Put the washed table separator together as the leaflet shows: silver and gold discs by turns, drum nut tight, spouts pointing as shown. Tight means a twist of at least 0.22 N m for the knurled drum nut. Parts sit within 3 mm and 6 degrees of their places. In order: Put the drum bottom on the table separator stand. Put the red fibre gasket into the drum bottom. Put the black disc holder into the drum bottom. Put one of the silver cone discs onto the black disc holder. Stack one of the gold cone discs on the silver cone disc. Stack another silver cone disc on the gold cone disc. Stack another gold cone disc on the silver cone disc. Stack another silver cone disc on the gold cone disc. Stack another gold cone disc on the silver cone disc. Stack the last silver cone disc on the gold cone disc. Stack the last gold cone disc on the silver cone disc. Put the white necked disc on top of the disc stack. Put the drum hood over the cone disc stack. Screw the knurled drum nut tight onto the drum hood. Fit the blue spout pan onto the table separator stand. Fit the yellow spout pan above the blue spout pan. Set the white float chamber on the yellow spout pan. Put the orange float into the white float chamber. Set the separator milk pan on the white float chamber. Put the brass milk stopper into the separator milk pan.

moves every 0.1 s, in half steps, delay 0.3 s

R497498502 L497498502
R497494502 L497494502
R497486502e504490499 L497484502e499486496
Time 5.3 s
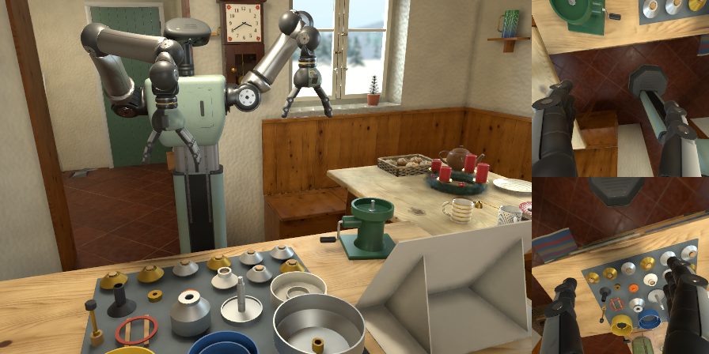C519 R433581518500600501600500507126t500425645i523574647m500574647r477574647e373497565 L536557573500600500400500492126t500576645i523426647m500426647r477426647e536483648

R497474502e503476498 L497472502e502474496
R498462504e503464498 L497462502e502462496
R498452504e504458499 L498452504e498456494
R497446502e507454502 L498444504e494452495
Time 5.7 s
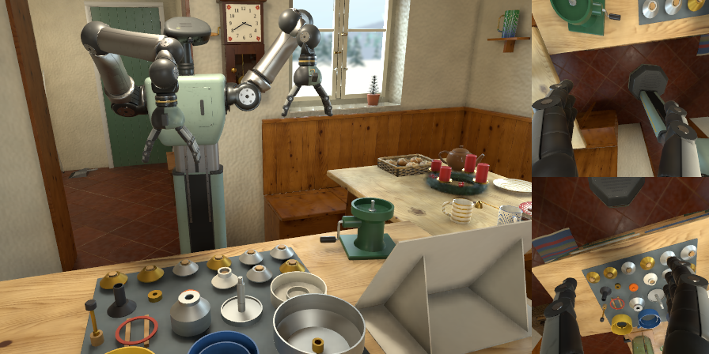C519 R433579518500600501600500507126t500425645i523574647m500574647r477574647e373496565 L536555572500600500400500492126t500576645i523426647m500426647r477426647e535482648

R497448502e507456502 L497446502e494452495
R497454502e504460499 L497454502e498456494
R498456501e504460499 L497458502e501458494
R498458501e504460499 L497458502e501458494
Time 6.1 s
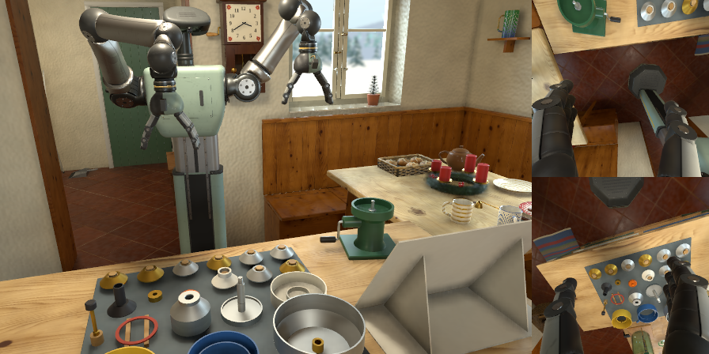C519 R433570518500600501600500507126t500425645i523574647m500574647r477574647e373487565 L536546573500600500400500492126t500576645i523426647m500426647r477426647e535473648

R498460504e503462498 L498458501e501458494
R497458502e503462498 L497458502e501458494
R497456502e504460499 L497456502e501458494
R497458502e504460499 L497458502e501460494
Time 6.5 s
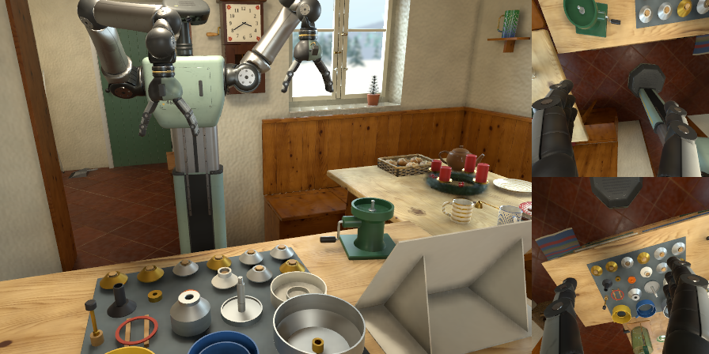C519 R433561518500600501600500507126t500425645i523574647m500574647r477574647e373477565 L536536573500600500400500492126t500576645i523426647m500426647r477426647e534464648

R497458502e504460499 L497456502e499458496
R497458502e503462498 L497458502e501458494
R498460504e503462498 L497458502e502460496
R497464502e502462496 L497464502e506462495
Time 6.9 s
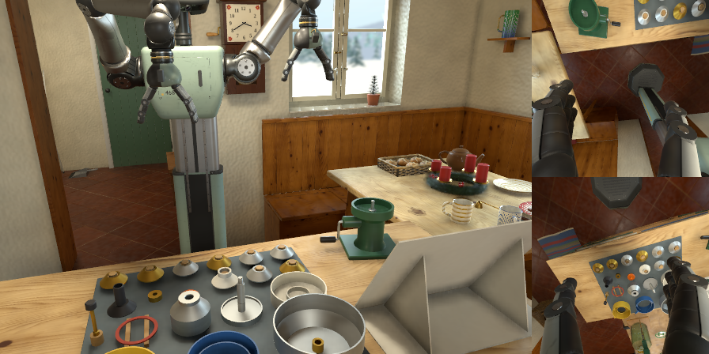C519 R433550518500600501600500507126t500425645i523574647m500574647r477574647e373468565 L536526572500600500400500492126t500576645i523426647m500426647r477426647e534454648

R497476502e501472494 L498476504e508472494
L498488504
L497496502
hold
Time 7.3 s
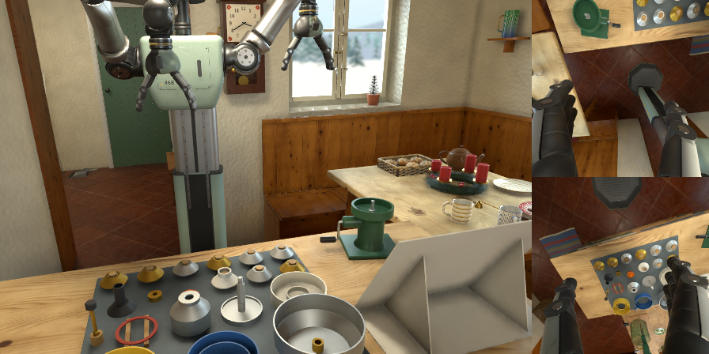C519 R433542518500600501600500507126t500425645i523574647m500574647r477574647e373459565 L536518572500600500400500492126t500576645i523426647m500426647r477426647e535446648

hold
R495496504
hold
B503503506
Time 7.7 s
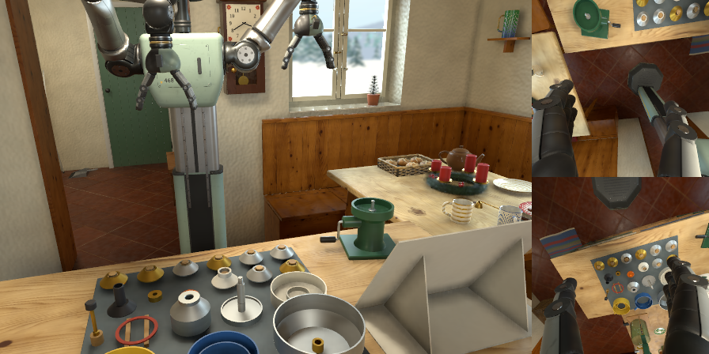C519 R433542518500600501600500507126t500425645i523574647m500574647r477574647e373458565 L536518572500600500400500492126t500576645i523426647m500426647r477426647e536444648

B509508518
B517514531
B523520543
B528525554
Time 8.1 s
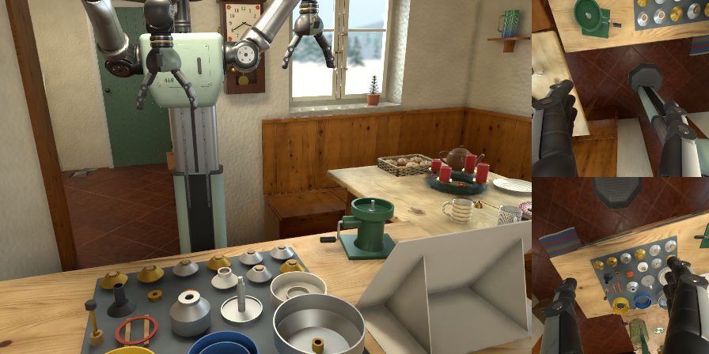C519 R434542518500600501600500508126t500425645i523574647m500574647r477574647e374457564 L537517573500600500400500491126t500576645i523426647m500426647r477426647e536444648

B532530563
B536533570
B537535574
B538535575
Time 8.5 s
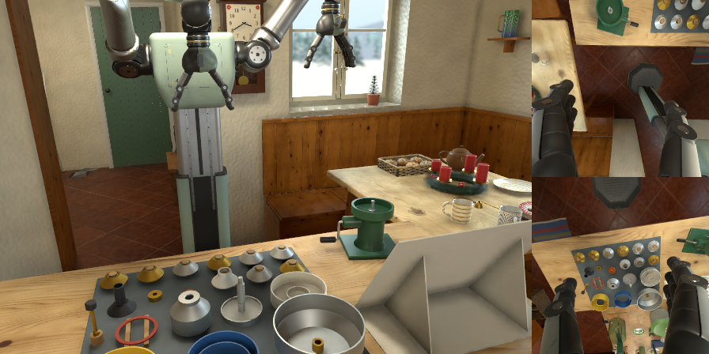C519 R464542511500600501597500523126t500425645i523574647m500574647r477574647e395458550 L558518580500600501403500477126t500576645i523426647m500426647r477426647e545444654

B537534573
B535533570
B531529563
B527525554
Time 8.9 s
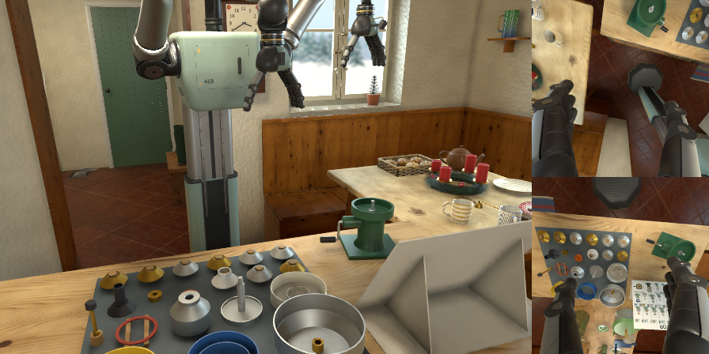C519 R513542510499600501590500544126t500425645i523574647m500574647r477574647e434457533 L589518599500600500410500456126t500576645i523426647m500426647r477426647e559444667

B523520544
B517514532
B509508518
hold
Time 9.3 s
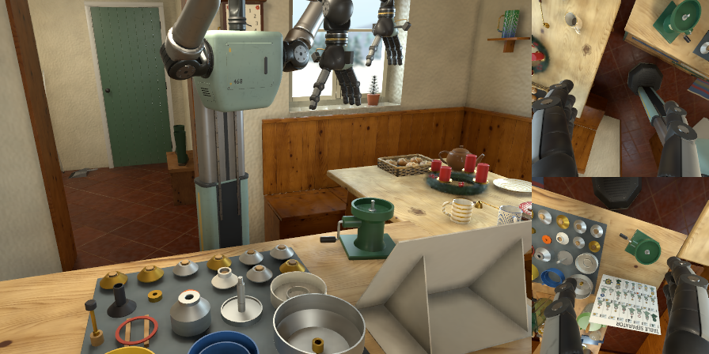C519 R552542518499600501580501559126t500425645i523574647m500574647r477574647e471457525 L610518619499600500420499440126t500576645i523426647m500426647r477426647e568444681

hold
hold
hold
hold
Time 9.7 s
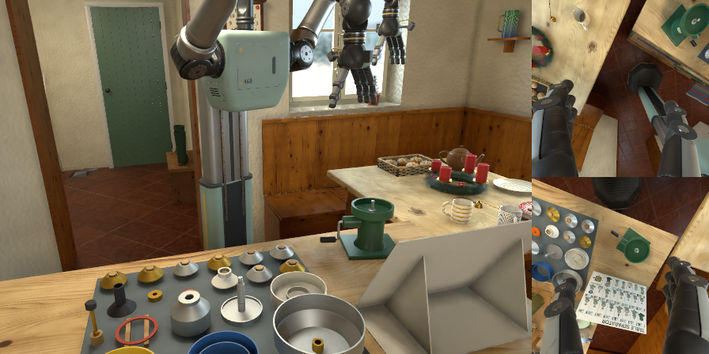C519 R561542521499600500578500563126t500425645i523574647m500574647r477574647e484457524 L614518624499600500423500436126t500576645i523426647m500426647r477426647e570444686

hold
hold
hold
hold
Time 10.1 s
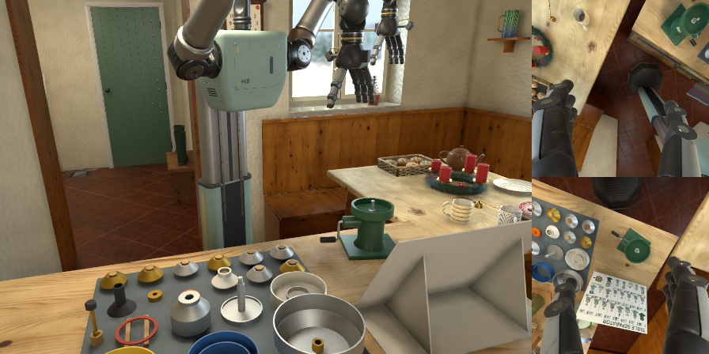C519 R560542520499600501578500563126t500425645i523574647m500574647r477574647e484458524 L614518624500600500423500437126t500576645i523426647m500426647r477426647e570444685

hold
Ri500501500r500501500 L496498501
Ri500508497r500508497
Ri500514493r500514493
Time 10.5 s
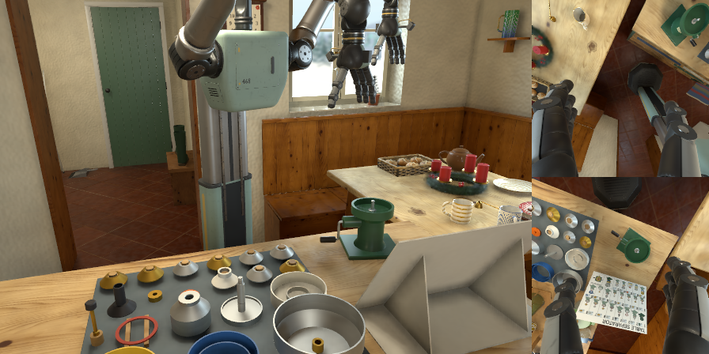C519 R560542520499600501578500563126t500425645i523574647m500574647r477574647e484457524 L614517624500600500423500436126t500576645i523426647m500426647r477426647e570444686

Ri500524485r500524485
hold
Ri500514490r500514490
Ri500507494r500507494
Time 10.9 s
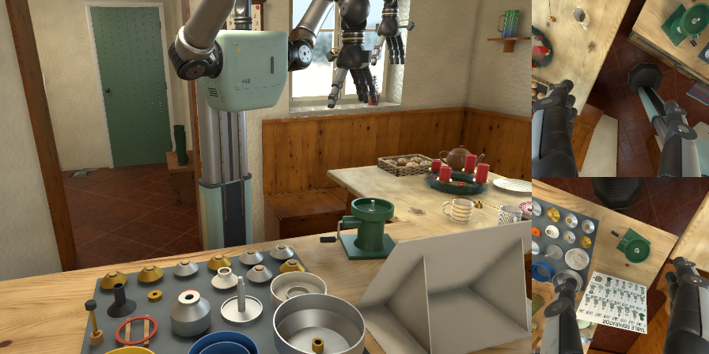C519 R560542520499600501578500563126t500425645i523581644m500574647r477581644e484457524 L614518624500600500423500437126t500576645i523426647m500426647r477426647e571444686

hold
hold
R487498490t500503500m500498500
R473500478t500506500m500494500
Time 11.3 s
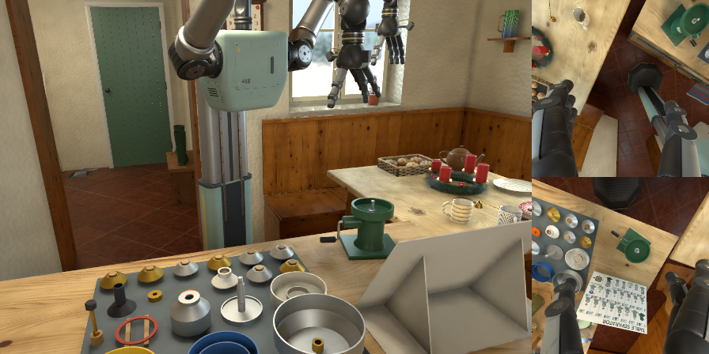C519 R560542520499600501578500563126t500424645i523601630m500574647r477601630e484457524 L614518624500600500423500437126t500576645i523426647m500426647r477426647e570444686

R457518460t500509500m500491500
R444542447t500510500m500490500
R437556442t500510500m500490500
R436562441t500508500m500489500
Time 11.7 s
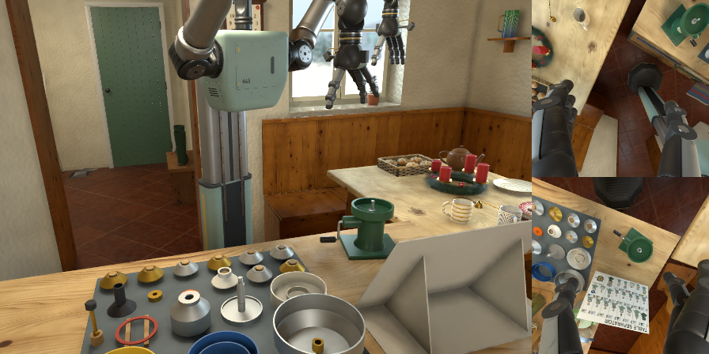C519 R557542517499600500578500563123t500429645i523602629m500569647r477602629e482457522 L615518624499600500423500436126t500576645i523426647m500426647r477426647e570444686

R438566439t500507499m500489499e459528456
R439566441t500506499m500489499e461526462
R440564445t500506500m500490500
R437564442t500507500m500489500
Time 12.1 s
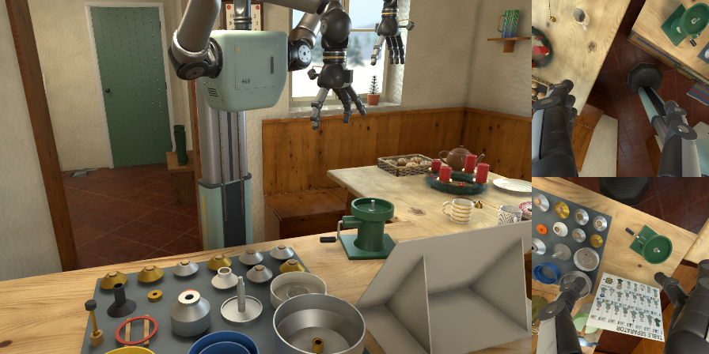C519 R544555504500600501578500563099t500440646i523602629m500556647r477602629e472462511 L614518624500600500423500437126t500576645i523426647m500426647r477426647e570444686

R436566441t500508500m500489500e457550457
R437566442t500509500m500488500e459552461
R436566441t500509499m500488500e459556463
R439564441t500509500m500488500e459558466
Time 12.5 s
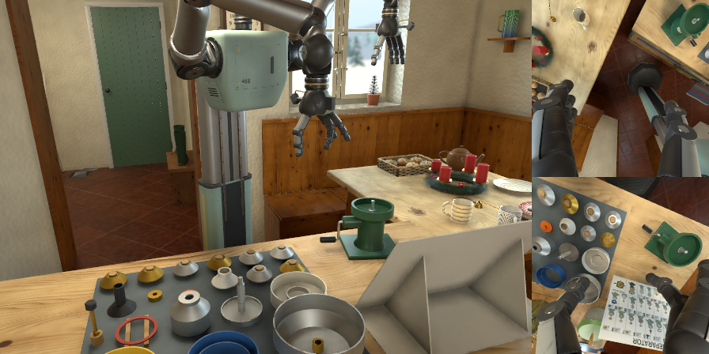C519 R531570492499600501578500563079t500446645i523602629m500543646r477602629e462469503 L614518624500600500423500437126t500576645i523426647m500426647r477426647e571444686

R437566442t500509500m500489500e458562469
R440564443t500509500m500495500e460560475
R439568444t500510500m500496500e465552481
R440566443t500511500e465554484
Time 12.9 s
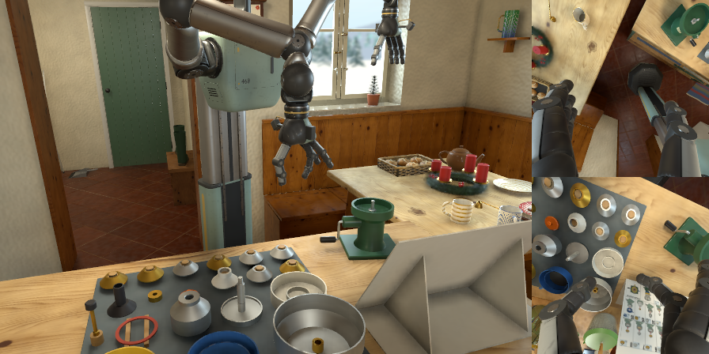C519 R518585478500600501578500563056t500456645i523602629m500529647r477602629e452481494 L614517624500600500423500437126t500576645i523426647m500426647r477426647e571444686

R440566443497500500500t500512500e466558486
R439568444t500503499i500500501m500494499r500500501e470564488
R440566445t500510498i500498502m500483495r500498502
R443566446t500502500i500500501m500501500r500500501
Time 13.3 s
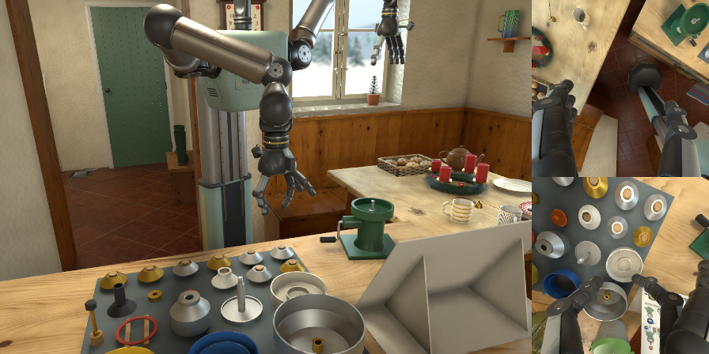C519 R505600466500600501578500563040t500467645i523602629m500524646r477602629e444493490 L614518624500600500423500437126t500576645i523426647m500426647r477426647e570444686

R443566446t500502500m500501501e486552495
R448560452t500501501i500501499m500509503r500501499
R460548465m500505501
R474532477r500502498
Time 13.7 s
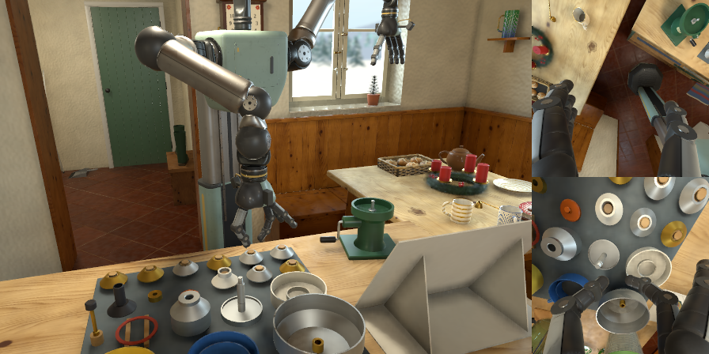C519 R493615453500600500578500563026t500473644i523602630m500517645r477602629e438505488 L614517624500600500423500437126t500576645i523426647m500426647r477426647e570444686

R486518488
R493508498
R498502501
hold
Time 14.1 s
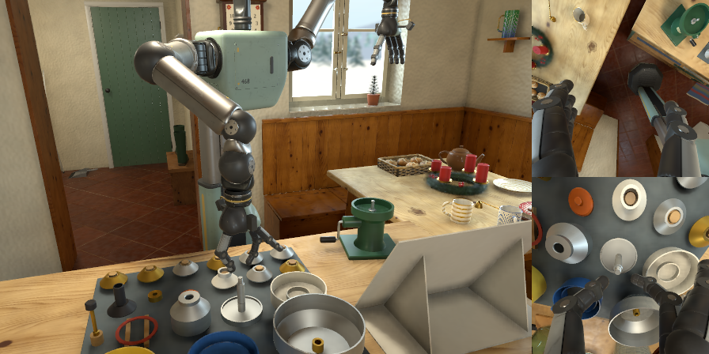C519 R485625445500600500578500563031t500474645i523602629m500523647r477600631e437513487 L614517624500600500423500437126t500576645i523426647m500426647r477426647e570444686

hold
hold
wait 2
R500496503
hold
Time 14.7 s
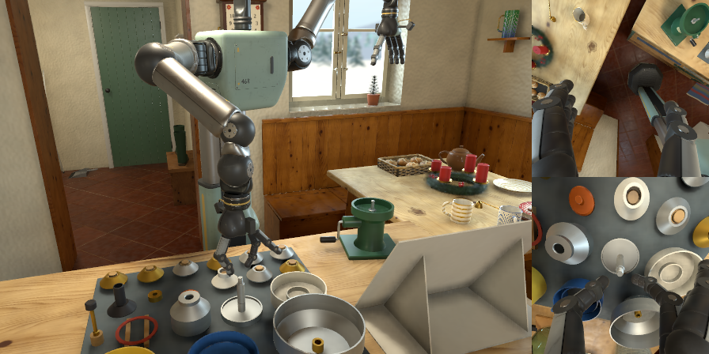C519 R485626445500600500578500563032t500474645i523602629m500524647r477601631e437514487 L614517624500600500423500437126t500576645i523426647m500426647r477426647e570444686

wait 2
R498512501
R500528500502500499500
R500542500
R498544501
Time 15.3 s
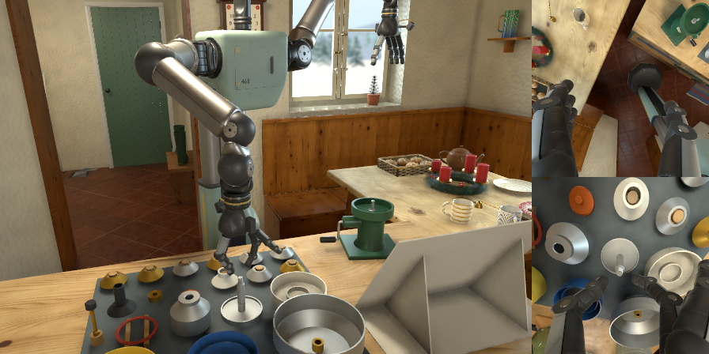C519 R485625445500600500578500563032t500474645i523602629m500524647r477601631e437513487 L614517624500600500423500437126t500576645i523426647m500426647r477426647e570444686

R500538503
R500528503
R498516501
R497506502
